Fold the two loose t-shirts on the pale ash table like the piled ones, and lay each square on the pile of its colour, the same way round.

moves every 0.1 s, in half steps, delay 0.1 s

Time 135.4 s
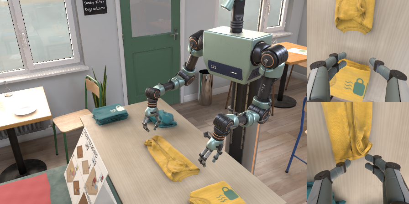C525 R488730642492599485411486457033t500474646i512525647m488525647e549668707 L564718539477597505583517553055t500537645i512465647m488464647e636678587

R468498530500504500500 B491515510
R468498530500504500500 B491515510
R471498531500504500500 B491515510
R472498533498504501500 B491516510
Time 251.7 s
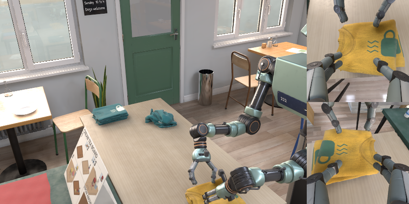C525 R552724509503574433403487481075t500453645i512545647m488545647e623692582 L560724482477585546595510529074t500546645i512455647m488455646e647681485

R517532498500506496500 L505532509500502496500
R507544501 L502542504
R503536501 L503536501
R500520500 L503520501500500500500
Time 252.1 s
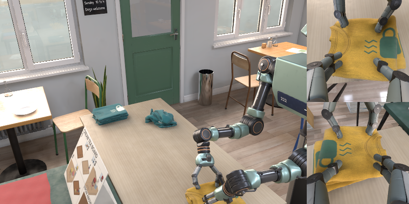C525 R555731508503574433402490485075t500453645i512545647m488545647e625693583 L561731484480586547596507527074t500546645i512455647m488455646e647681485

R500506500500500500500 L503506501
R501504502 L501504502
hold
hold
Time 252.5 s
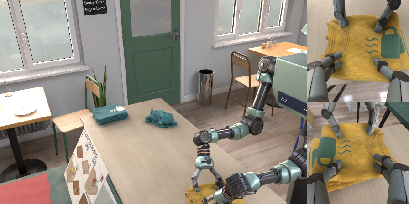C525 R555733508503574432402491485075t500453645i512545647m488545647e625693583 L561732484480586547596507527075t500546645i512455647m488455646e647681485

hold
hold
hold
Lm500500501
hold
Rt500500501
Rm500501500
Lm500499500
hold
hold
hold
Rt500500499
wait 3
Lm500499499
hold
hold
Rt500501500 Lm500499500
L503502501
hold
hold
Rt500500501
Lt500501501m500499501
hold
Rt500499500i500501500m500503500 L504504503t500502501i500499500m500498501
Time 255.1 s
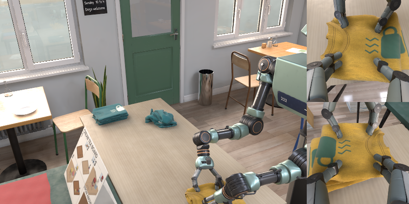C525 R555733508504574432402491485075t500453646i512545647m488545647e624693583 L560732484480586547596507527075t500547646i512455647m488454647e647681485

R504502503500496500500 L509504504500496500500
R507504505500494500500 L515506508500494500500t500502500
R508504507500492500500 L519506510500492500500
R512502510500490500500 L523506513500490500500
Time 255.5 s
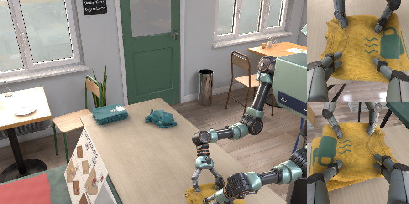C525 R556733509506573432402491482076t500454646i512546647m488547646e624692584 L562732485478586546595508530075t500545646i512454647m488452647e649683486

R515502510501488502500t500498500 L525506514500488500500t500504500m500501500
R515502510501488502500t500497500 L526506516499488498500t500505499
R515502510500486500500m500499500 L529504516499488498500t500506499m500502499
R515502510502486499500t500496500m500498500 L529504516500488500500t500507499m500503499
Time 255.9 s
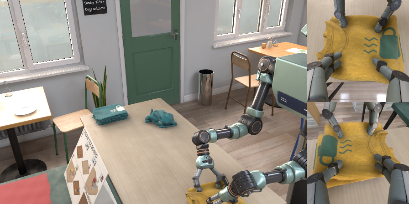C525 R558733510511573433404490474076t500454646i512546647m488549646e623693585 L566733487475586544592507538075t500545645i512454647m488452647e655688490

R515502510502488499500m500497500 L526504516500488500500t500507500
R514502509500490500500t500496500 L524504512500490500500
R513502507500490500500t500496500 L522504511502490499500t500506500m500502500
R511502508500492500500t500496500m500497501 L519504510t500506500
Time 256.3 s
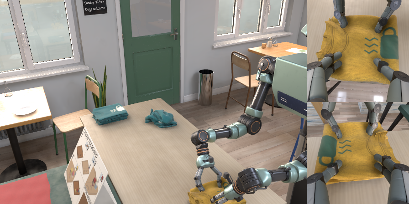C525 R560733512516573434406490467077t500453646i512546647m488548646e623692585 L570733489471586542589508545076t500547645i512454647m488453646e660691494

L513504507500496500500
Rm500497501 L507504505
Rm500497500 Lm500501501
Lt500506501
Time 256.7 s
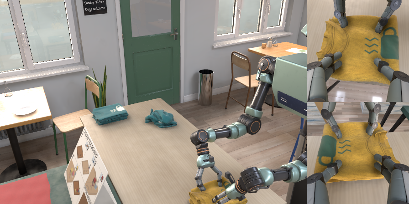C525 R560733512517573434407490465077t500452646i512546647m488546647e622692585 L571733489470586541588508547077t500548646i512454647m488454647e662692495

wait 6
Rm500498499 Lt500506499
hold
hold
Lt500505500
Lt500505500
hold
hold
Rt500496499m500499501
Lm500500499
Rm500499501 Lt500504500
Rt500497500
Rt500498500
hold
Lm500500501
Rt500499500m500499500
Rt500499501m500499500
Rm500500499
Rm500500499
Rt500499500m500499500
Rm500500501
hold
hold
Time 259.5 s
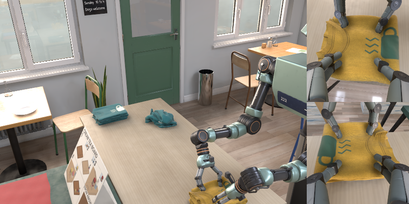C525 R561733512517573434407491465077t500452646i512546647m488547647e622692585 L571733489470586541588508547077t500548645i512454647m488453647e662692495

R503492501t500498500i500501500 L505492504t500505500i500499500
R502480499t500497500i500502500m500501500 L505482504t500506500i500498500m500499500
R503468501 L504470503m500498500
R505462504501498502500 L504464500
R506462511506498506500t500500499 L512460496499502503500t500499500m500499500
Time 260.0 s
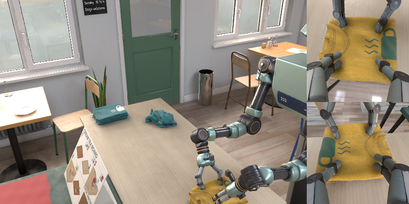C525 R561729512517574434407491465080t500450646i512547647m488547647e623692585 L571729490471586541588507547083t500553645i512453647m488452647e661691496

R508464519509498509500t500501500 L520464491499504507500t500497500
R510468528510496511500 L529470487498506510500t500496500
R512472535511496512500 L535474484498506510500
R512478539510496511500 L538480482499506507500
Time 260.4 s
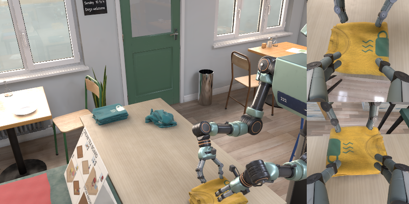C525 R562722517514578439408487462080t500451645i512548647m488547647e625693585 L576722488468585541589512544081t500550645i512453647m488452647e666693494

R512482539509496509500 L538482482499504507500
R511486537507498510500 L536486483498504505500
R509488529506498508500 L529490487500504504500
R508494519 L519494492
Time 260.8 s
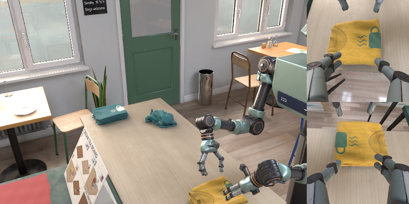C525 R564719525509583445410483460080t500451646i512548647m488547647e629695588 L583719484465584542590517541080t500549645i512453647m488452647e672696490

hold
hold
hold
R501496502 L501496502
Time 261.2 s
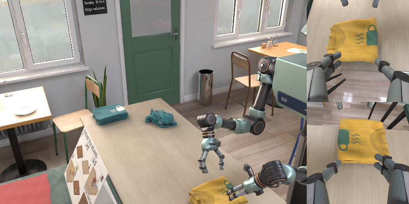C525 R564718526509583446410483459080t500451646i512548647m488547647e629695588 L584718483465583542590517541080t500549645i512453647m488452647e673696489

R501488502e497490499 L501488502e498490501
R501474502e497476499 L501474502e498476501
R502458499e496462497 L503458501e497462499
R503446501e495456496 L503446501e495456498
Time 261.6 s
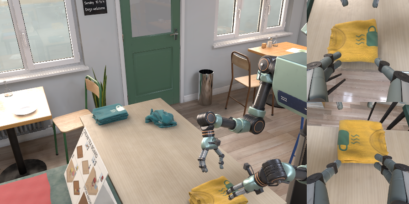C525 R564715526509583446410483459080t500451646i512548647m488547647e628691588 L584715483465583542590517541080t500549645i512453647m488452647e673692489

R503448501e496456497 L502448499e495456498
R501452502e497456499 L500452500e497456499
R503458501e497456499 L503458501e498456501
R503456501e497456499 L503456501e498456501
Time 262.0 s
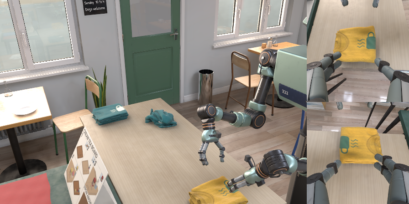C525 R564705526509583446410483459080t500451646i512548647m488547647e628682588 L584705483465583542590517541080t500549645i512453647m488452647e673682489

R503456501e499456498 L503456501e498456501
R501466502e501456502 L501466502e501458502
R501484502e501472502 L501484502e501472502
hold
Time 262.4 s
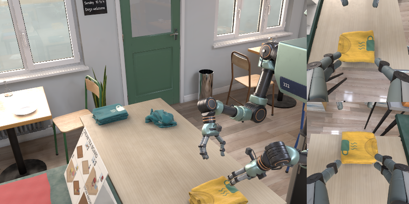C525 R564697526509583446410483459080t500451646i512548647m488547647e628674588 L584697483465583542590517541080t500549645i512453647m488452647e673674489

hold
hold
hold
R503496501 L503496501
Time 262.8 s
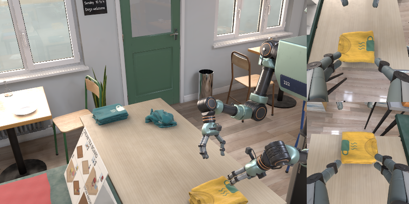C525 R564697526509583446410483459080t500451646i512548647m488547647e628674588 L584697483465583542590517541080t500549645i512453647m488452647e673675489

B500498500
B499493500
B498486500
R500498504 B498480500
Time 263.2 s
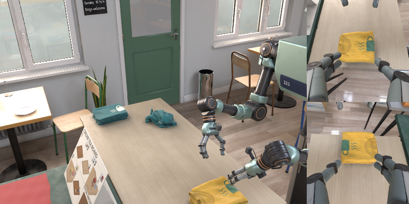C525 R564697527509584446410483459080t500451646i512548647m488547647e628674590 L584697484465583543590517541080t500549645i512453647m488452647e672675492

B498474500
B497469499
B496464499
B495459499
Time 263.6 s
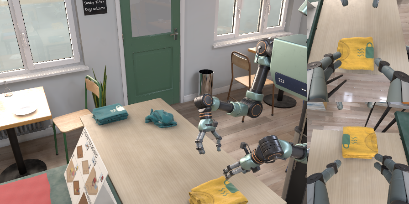C525 R560697538509584446410483459080t500451646i512548647m488547647e624674602 L580697495465583543590517540080t500549645i512453647m488452647e668675504

B495454500
B494449499
B494444499
B493441499
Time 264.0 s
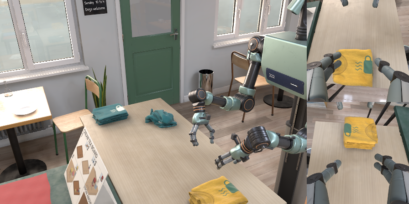C525 R554697557508584446410483459080t500451646i512548647m488547647e618674622 L574697514465583543590517540080t500549645i512453647m488452647e662675523

B493436499
B493433499
B493430499
B492429499
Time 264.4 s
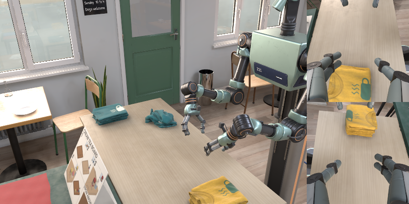C525 R546697583508584446410483460080t500451646i512548647m488547647e609674649 L565697540465583543590517540080t500549645i512453647m488452647e653675550

B491427499
B491424499
B492425499
B492424499
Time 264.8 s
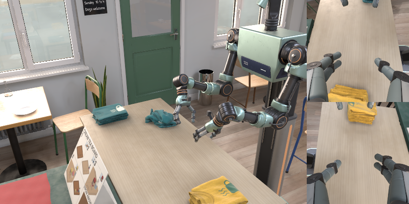C525 R537697614508583445410483460080t500451646i512548647m488547647e600674679 L556697570465583543590517540080t500549645i512453647m488452647e644675579

B492423499
B491422499
B492424499
B492425499
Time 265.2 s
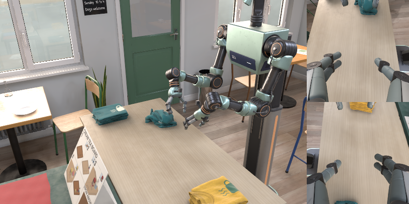C525 R527697645508583446410483460080t500451646i512548647m488547647e591674710 L546697601465583543590517540080t500549645i512453647m488452647e634675610

B492427499
B492429499
B492431499
B493435499
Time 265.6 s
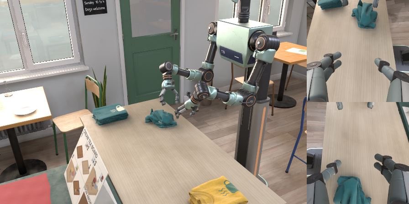C525 R518697674508583445410483460080t500451646i512548647m488547647e582674738 L537697631465583543590517539080t500549645i512453647m488452647e625675639

B493437499
B494441499
B494445499
B494451499
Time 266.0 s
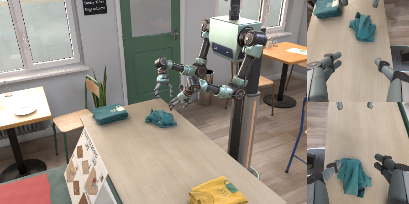C525 R510697699508583445410483461080t500451646i512548647m488547647e575674762 L529697656466584543590517539080t500549645i512453647m488452647e618675663

B495455499
B495459499
B496464500
B497470500
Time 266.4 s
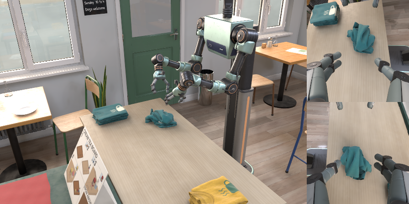C525 R505697717508583445410483461080t500451646i512548647m488547647e570674779 L524697674466584543591517539080t500549645i512453647m488452647e613675679

B498476500
B498482499
B498488500
B499493500
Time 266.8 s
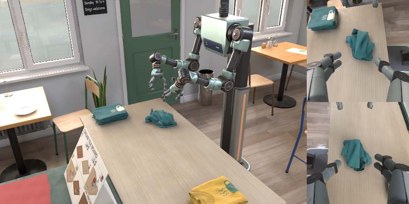C525 R502697727508583445410483461080t500451646i512548647m488547647e568674787 L521697683466584543591517539080t500549645i512453647m488452647e610675687

hold
hold
hold
hold
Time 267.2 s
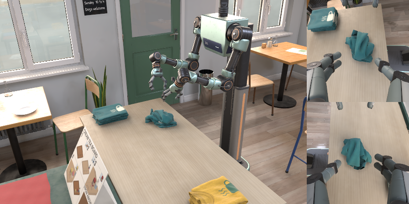C525 R502697727508583445410483461080t500451646i512548647m488547647e568674788 L521697684466583543591517539080t500549645i512453647m488452647e610675688

hold
R502498504
R498504510496492505500
R495510516494486510500i500499500
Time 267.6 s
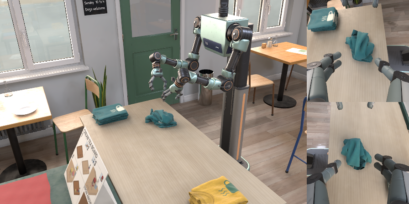C525 R502697727508583445410482461080t500451646i512548647m488547647e567674789 L521697684466583543591517539080t500549645i512453647m488452647e610675688

R492516524491480514500t500504500i500497500m500497500
R490518528490478515500t500502500i500498500m500499500
R489520531488474515500t500504500i500497500m500497500
R489522531489474517500t500501500i500499500m500499500
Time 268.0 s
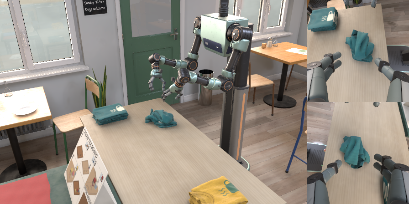C525 R500701732508580441419471450076t500453646i512546647m488546647e566675798 L521697684466583543591517539080t500549645i512453647m488452647e610675688

R492520527490476515500t500502500i500497500m500497500
R493516522492480511500t500499500i500501500m500500499
R495512516492484511500i500501500
R495512516492484511500t500501500i500499500m500499500
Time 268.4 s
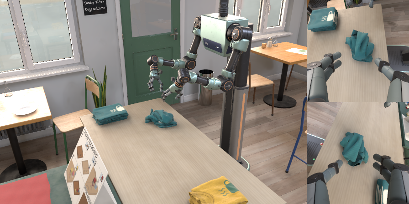C525 R498705737511577437431460439073t500454646i512545647m488544647e564675805 L521697684466583543591517539080t500549645i512453647m488452647e610675688

R495514516492484511500t500501500i500499500m500499500
R495514516492484511500m500499500
R495514516492484511500
R495514516494484510500m500499500
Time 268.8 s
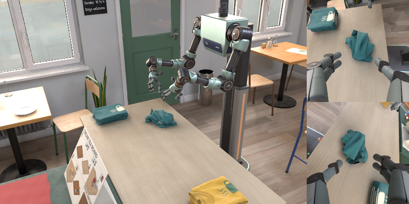C525 R496708740512574434442451435072t500455646i512544647m488544646e562674809 L521697684466583543591517539080t500549645i512453647m488452647e610675688

R495516516492482511500t500501500i500499500
R495518516492482511500
R496518514492482511500
R496516514493482513500
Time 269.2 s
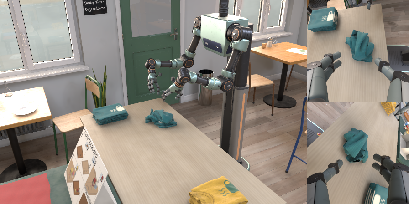C525 R495712743515572432454444431071t500455646i512544647m488543646e560673812 L521697684466583543591517539080t500549645i512453647m488452647e610675688

R496516514493484513500t500504500i500497500m500496500
R498518513492484511500t500501500i500499500m500499500
R497518511492484511500
R497520511492482511500
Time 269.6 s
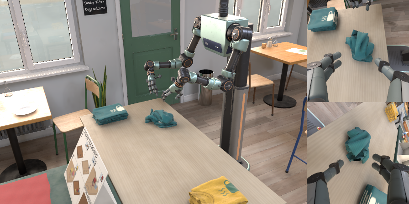C525 R494716746518569430468437429068t500457646i512542647m488541646e559673814 L521697684466583543591517539080t500549645i512453647m488452647e610675688

R496528514490476515500
R497538515489472517500t500501500i500499500m500499500
R496542514488470520500m500499500
R497542511488472520500
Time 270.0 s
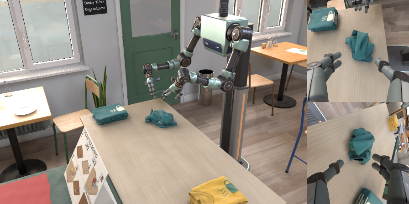C525 R493722749523566429488429431068t500457646i512542647m488542646e554671813 L521697684466583543591517539080t500549645i512453647m488452647e610675688

R497540508487472518500
R499538507489472517500
R500534504489474517500i500499500
R500532504491478516500
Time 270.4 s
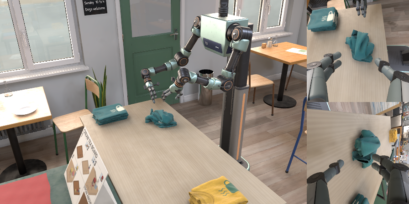C525 R492731750529563428511423437067t500457646i512542647m488541646e548668809 L521697684466583543591517539080t500549645i512453647m488452647e610675688

R500528504491482514500t500504500i500497500m500497500
R500524504494484510500t500501500i500499500m500499500
R502514504497490506500
hold
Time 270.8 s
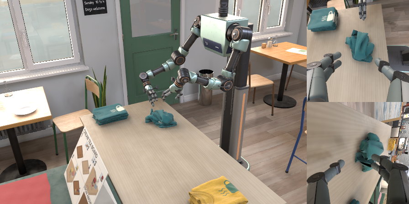C525 R492737751533561428524421444063t500459646i512540647m488540646e543665806 L521697684466583543591517539080t500549645i512453647m488452647e610675688

hold
hold
hold
hold
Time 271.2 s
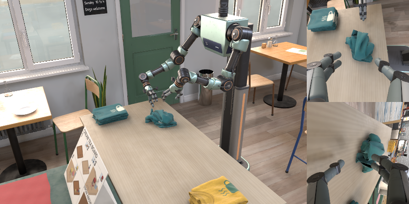C525 R492737751533561428526421444064t500459646i512540647m488540646e542664806 L521697684466583543591517539080t500549645i512453647m488452647e610675688

R503496501
hold
hold
hold
L506504494498508505500t500498500i500502500m500502500
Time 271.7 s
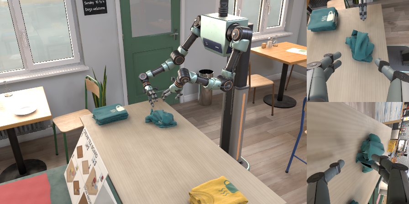C525 R492737751533561428526421444064t500459646i512540647m488540646e542664806 L521697684466583543591517539080t500549645i512453647m488452647e610675688

L512512489498516513500t500494500i500505500m500504500
L517518484495522516500t500499500i500502500m500501500
L520520483494524519500t500495500i500504500m500504500
L520520483495526521500t500501500i500499500m500500499
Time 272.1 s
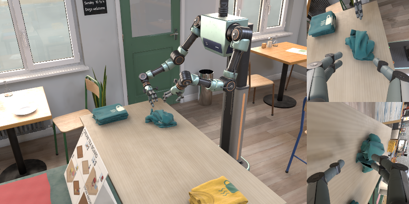C525 R492737751533561428526421444064t500459646i512540647m488540646e542664806 L523700681463581546593528525074t500546645i512456647m488454647e616675684

L520522483495528521500t500502500i500499500m500500499
L517520484494526519500t500501500i500499500m500499500
L514518488495520516500
L512514489496518514500
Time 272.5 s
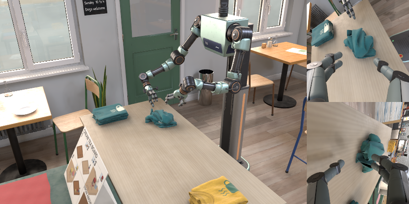C525 R492737751533561428526421444064t500459646i512540647m488540646e542664806 L527705678461578549591541507075t500546645i512455647m488454646e622676678

L511512490498518513500i500501500m500501500
L511514492498518513500t500496500i500503500m500504500
L511516492496518514500t500499500i500501500m500501500
L512516489496518514500m500501500
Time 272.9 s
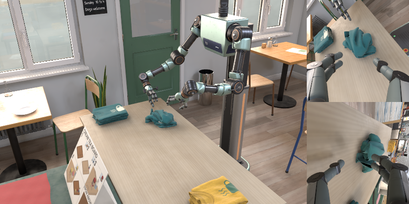C525 R492737751533561428526421444064t500459646i512540647m488540646e542664806 L528708676461575553587549494071t500544645i512457647m488456646e624675675

L513516491496518514500t500499500i500501500m500501500
L511516492496518514500t500499500
L510516493496518514500
L510516493497518515500
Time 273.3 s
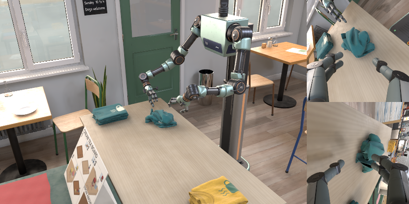C525 R492737751533561428526421444064t500459646i512540647m488540646e542664806 L530712674461573556580557482070t500544645i512457647m488457646e626675673

L510520493497518515500
L513528491495522516500
L515534490494526519500t500499500i500501500m500501500
L515538490495528521500
